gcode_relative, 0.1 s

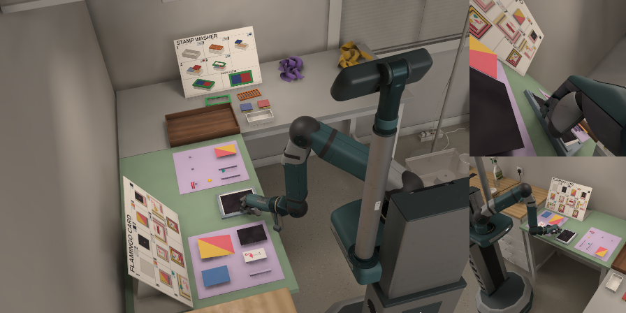R 391 442 18, 38 49 -79, 49 61 62, 0, tips 21 44 81, 17 49 125, 6 44 75. Base. Camera -779 618 1360, 74 -11 -67, -22 -97 -9

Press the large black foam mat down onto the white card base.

G91 G1 X1.2 Y-0.1 Z-0.2 A0.0 B0.0 C0.0 S0.1
